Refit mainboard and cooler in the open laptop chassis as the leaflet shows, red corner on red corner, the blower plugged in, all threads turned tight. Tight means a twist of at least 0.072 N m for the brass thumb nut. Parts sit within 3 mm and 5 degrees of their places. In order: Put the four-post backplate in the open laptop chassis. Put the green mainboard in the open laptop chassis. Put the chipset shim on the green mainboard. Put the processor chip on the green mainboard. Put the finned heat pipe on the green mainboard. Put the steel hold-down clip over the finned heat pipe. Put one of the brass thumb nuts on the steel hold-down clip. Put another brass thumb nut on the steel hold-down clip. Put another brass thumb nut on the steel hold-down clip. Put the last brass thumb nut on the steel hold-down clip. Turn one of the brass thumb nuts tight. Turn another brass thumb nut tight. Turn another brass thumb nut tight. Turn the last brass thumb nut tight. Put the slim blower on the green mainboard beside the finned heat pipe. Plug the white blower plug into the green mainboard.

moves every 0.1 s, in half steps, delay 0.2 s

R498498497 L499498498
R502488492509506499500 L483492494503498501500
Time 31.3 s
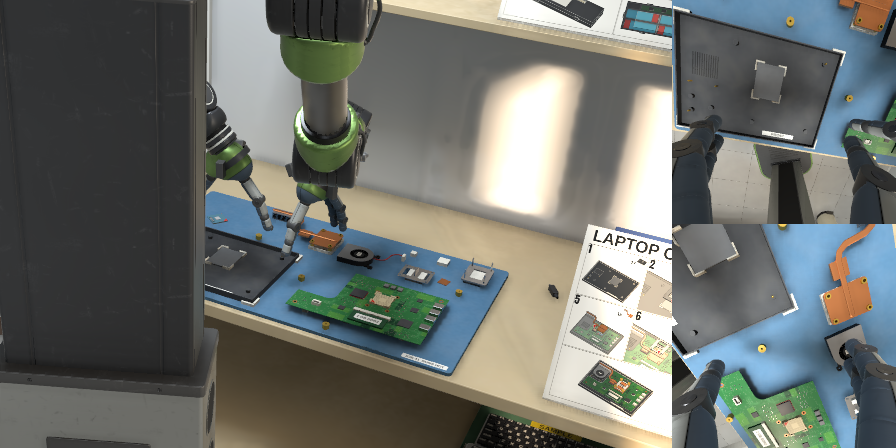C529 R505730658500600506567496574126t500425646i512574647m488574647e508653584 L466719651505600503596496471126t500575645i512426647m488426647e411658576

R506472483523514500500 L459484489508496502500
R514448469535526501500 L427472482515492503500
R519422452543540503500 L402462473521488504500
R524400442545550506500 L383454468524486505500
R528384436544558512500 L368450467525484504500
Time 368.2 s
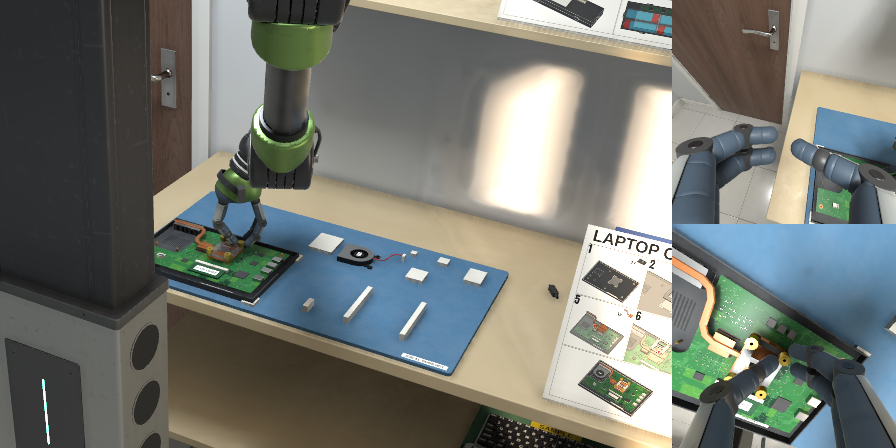C529 R469741671506600502594494533011t500486646i512514647m488513647e490658593 L398679693516568571597502476012t500515629i512486630m488486631e396670580

R502496495498354501500
R502496495498354501500
R502496495500354500500
R503496496500354500500
R503498496499354498500
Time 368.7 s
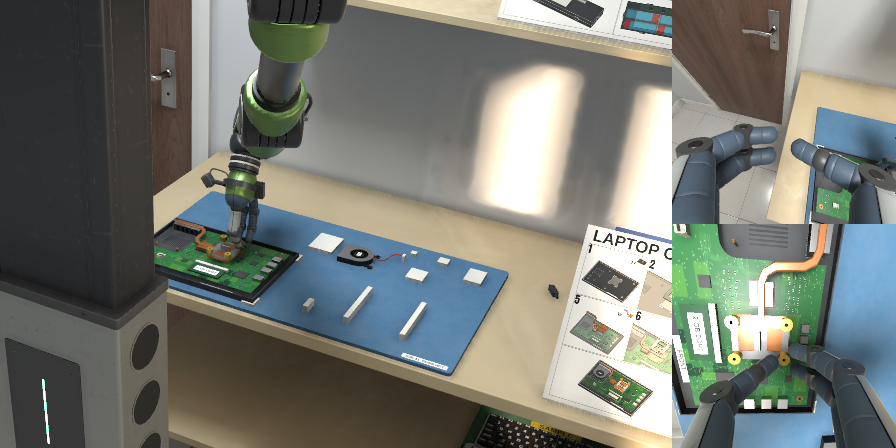C529 R470741670501600506517494598011t500486646i512514647m488513647e484648607 L398679693516568571597502476012t500515629i512486630m488486631e396670580

R504498498499354498500
R503498496499354498500
R504498498499354498500
R504498498499354498500
R502498499502354499500
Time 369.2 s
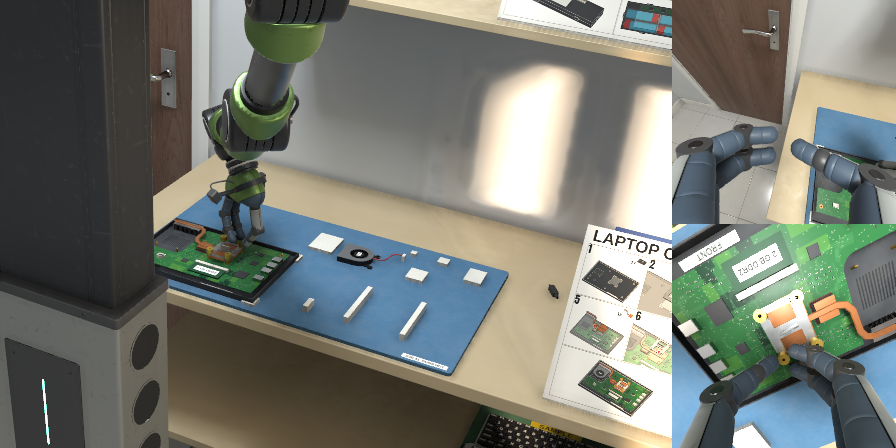C529 R470741671495600503422494562011t500486646i512514647m488513647e479651602 L398679693516568571597502476012t500515629i512486630m488486631e396670580

R502498499502354499500
R502500499502354499500
R502500499500354500500
R502500499500354500500
R499500498502358499500
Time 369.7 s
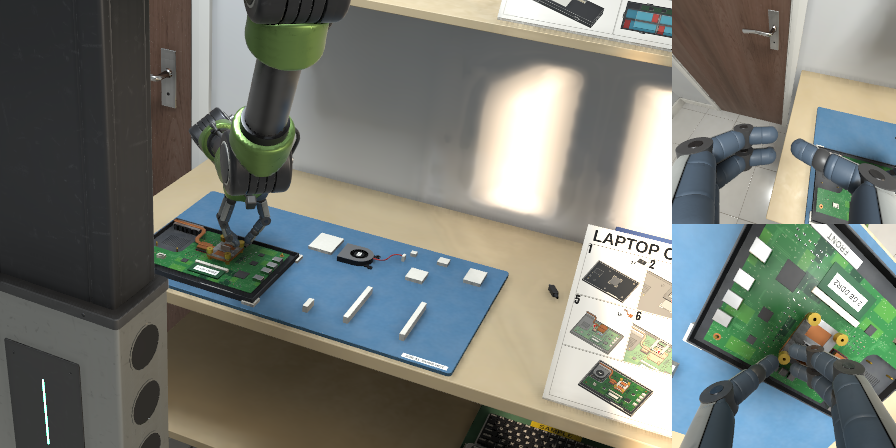C529 R470741671494600497408494462011t500486646i512514647m488513647e481661586 L398679693516568571597502476012t500515629i512486630m488486631e396670580

R500502500503366501500
R500502500503378501500
R503502501503416501500
hold
R502500499503484501500
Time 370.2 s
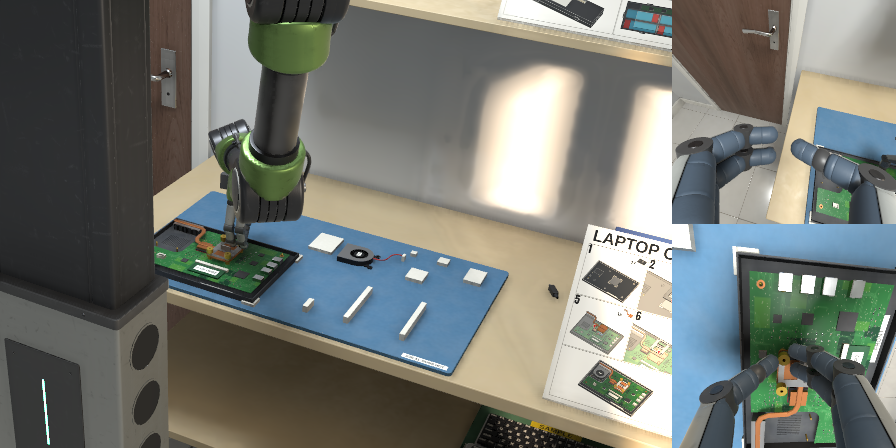C529 R469741671499600493483493402011t500486646i512514647m488513647e487666575 L398679693516568571597502476012t500515629i512486630m488486631e396670580

hold
hold
hold
R501500497500506500500t500506500i500495500m500495500
R501500497500510500500
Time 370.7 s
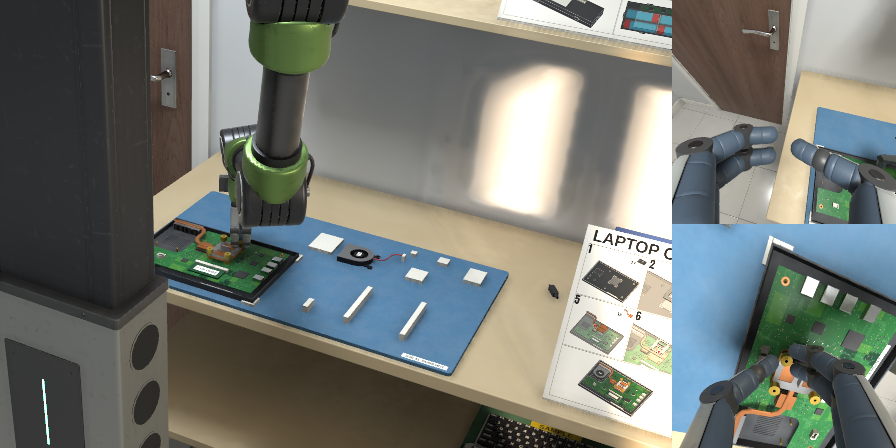C529 R470741671500600495503495400011t500486646i512514647m488513647e488667574 L398679693516568571597502476012t500515629i512486630m488486631e396670580

R499500498500512500500t500506500i500494500m500495500
R501500497500518500500t500500499i500494499m500499499
R502500495500548500500t500503498i500498499m500498499
R503500494500584500500t500507497i500496498m500496498
R502500495499616498500m500495498
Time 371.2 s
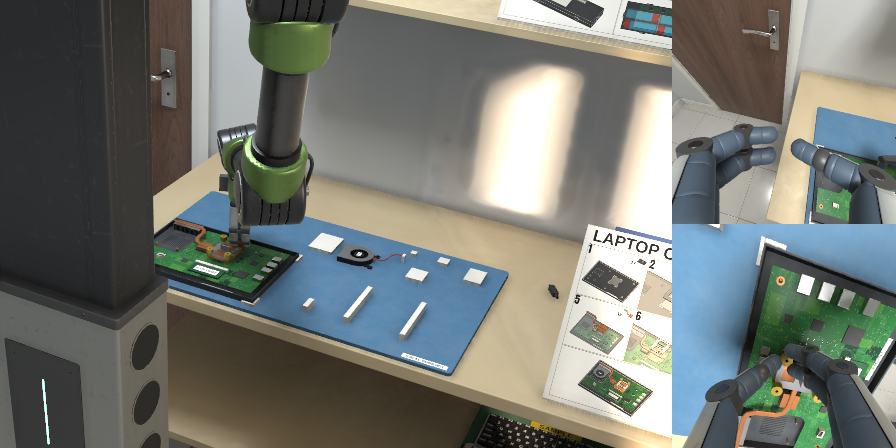C529 R470742671500600495495495400004t500488646i512509647m488510647e487666574 L398679693516568571597502476012t500515629i512486630m488486631e396670580

R503500496499632498500t500508497
R502498495501642497500t500509497i500498499
R502498495501644497500i500497499m500495499
R501498493501646497500
R501498493499646498500
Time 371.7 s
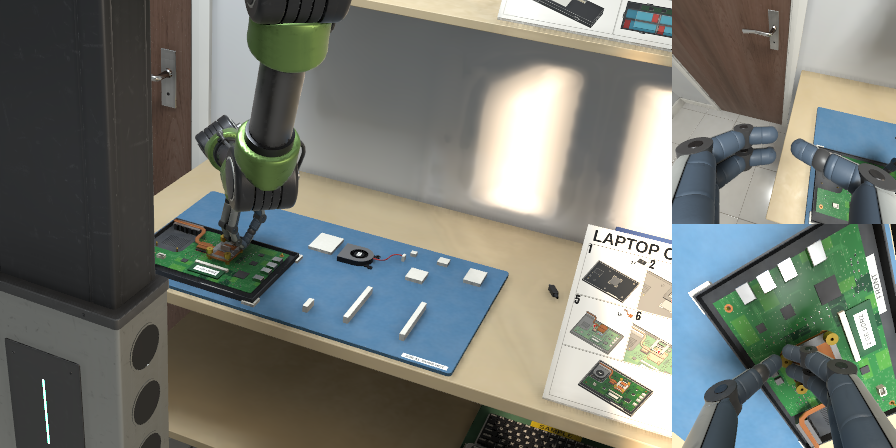C529 R470742671495600496421494439001t500489646i512507646m488509646e483664581 L398679693516568571597502476012t500515629i512486630m488486631e396670580

R498498492499644498500m500495498
R498496492499644498500
R498496492497644499500
R497496495498646501500
R497496495498646501500
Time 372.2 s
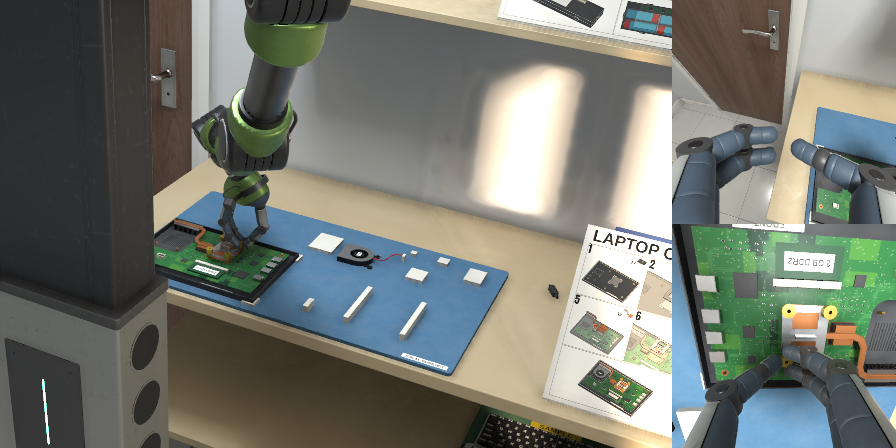C529 R470742670495600503408494538001t500490646i512507646m488508647e479655596 L398679693516568571597502476012t500515629i512486630m488486631e396670580

R495496496498646501500
R495496496498644501500
R495498496498644501500
R496498497499644503500
R496498497501646502500
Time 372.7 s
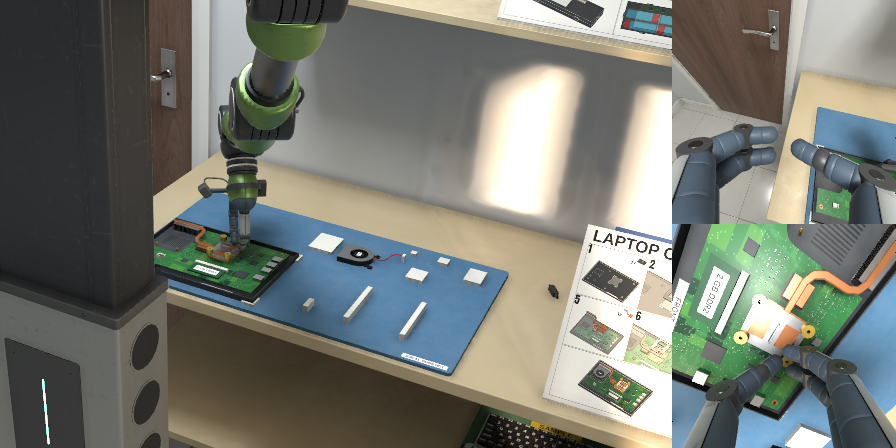C529 R470742670500600506488494599001t500490646i512507646m488509647e481646608 L398679693516568571597502476012t500515629i512486630m488486631e396670580

R497498499501646502500
R497498499500644500500
R498498501501644502500m500493498
R500498500501644502500m500493497
R501498502501646502500
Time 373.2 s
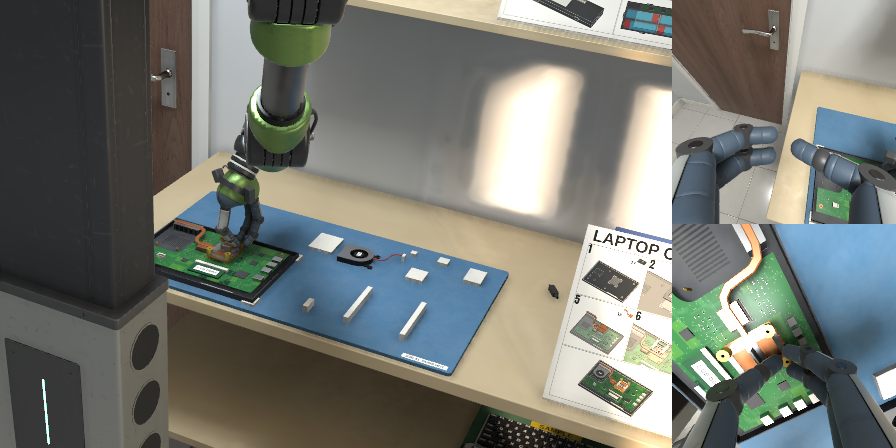C529 R469742670505600503580494559001t500490646i512507646m488509647e488654600 L398679693516568571597502476012t500515629i512486630m488486631e396670580

R503498501501644502500t500506498i500498499m500495498
R502498499501644502500
R502498499502644499500t500507497m500494497
R502498499502640499500i500497499m500493497
R504498498502632499500
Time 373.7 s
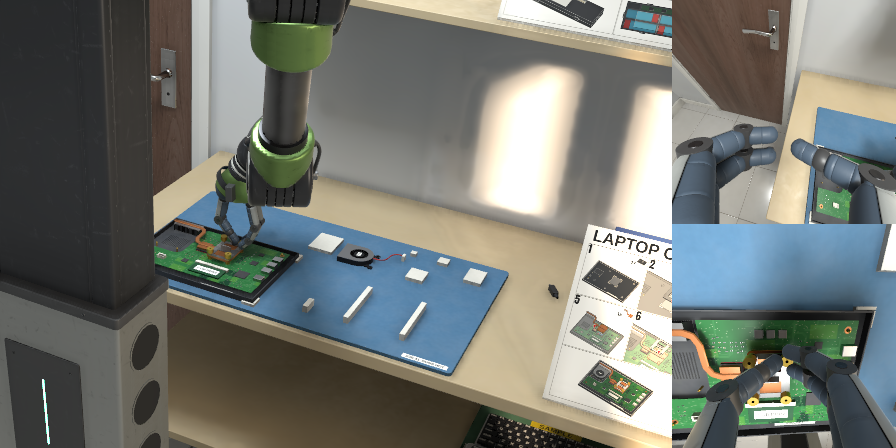C529 R469742671505600497591494460001t500490646i512507646m488509647e490663584 L398679693516568571597502476012t500515629i512486630m488486631e396670580

R504498498503610501500i500498499
R501500497503570501500t500508497i500498499m500494498
R501500497
hold
hold
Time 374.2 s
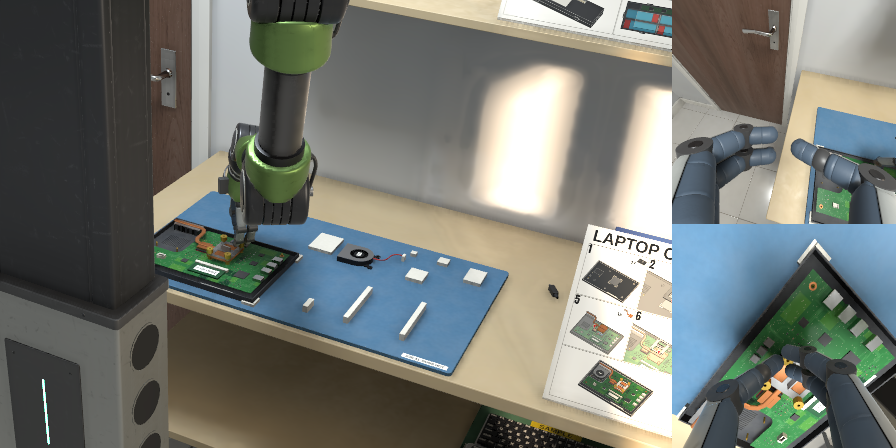C529 R469741672501600495535495407000t500491646i512506646m488508646e489666575 L398679693516568571597502476012t500515629i512486630m488486631e396670580

hold
R502502495499500498500
Rt500504498i500500499m500497499
Rt500498499i500505500m500502499
Rt500493500i500508501m500506500
Rt500492500i500509502m500507500
R500500496t500493501i500509502m500507501
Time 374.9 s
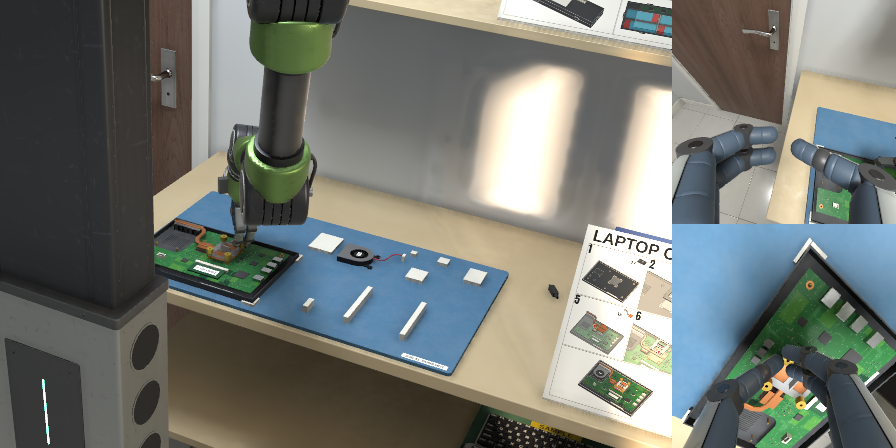C529 R469741672501600495533495406000t500491645i512507645m488509646e489666575 L398679693516568571597502476012t500515629i512486630m488486631e396670580

Rt500497500m500504500
Ri500502500m500501500
R501498497500498500500i500499500
R501496497500468500500
R500492496500430500500
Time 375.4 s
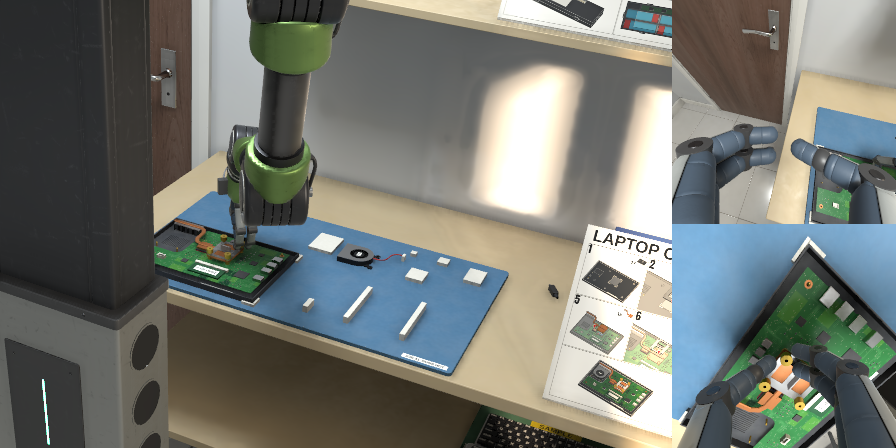C529 R469742671502600495533494406016t500483645i512517647m488516646e489666574 L398679693516568571597502476012t500515629i512486630m488486631e396670580

R500486496500394500500
R500482496501374502500
R499484498501364502500
R497488499501360502500
R496494497499358503500
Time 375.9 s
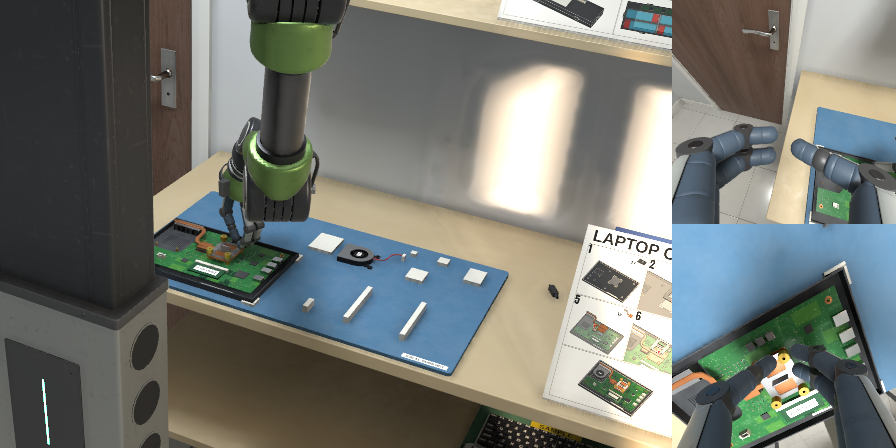C529 R469740670505600495575493434015t500483645i512515647m488516646e490666577 L398679693516568571597502476012t500515629i512486630m488486631e396670580

R498496496499358503500
R500496496499358503500
R502496495498358501500
R502496495498360501500
R502498495498360501500
